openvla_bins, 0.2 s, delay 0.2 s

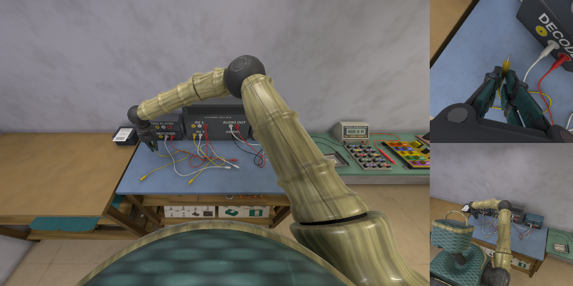R -348 19 815, -5 62 79, 91 -30 29, 11. Base. Head 0 46. Camera 678, 0 -70 -72

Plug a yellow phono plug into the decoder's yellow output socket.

129 127 145 130 144 145 0 128 128 128 128 128
